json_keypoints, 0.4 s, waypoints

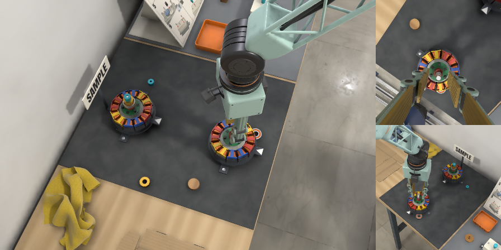R 829 154 123, 1 0 -100, 50 -87 0, 46. Camera 731 649 1131, 19 -41 -89, -94 -33 -5
{"arm": {"points": [828.4, 153.8, 243.0, 812.5, 182.7, 123.0, 845.8, 125.2, 123.1]}}

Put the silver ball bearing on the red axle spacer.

{"arm": {"points": [807.1, 131.9, 268.5, 790.0, 160.2, 148.6, 823.5, 103.5, 148.5]}}
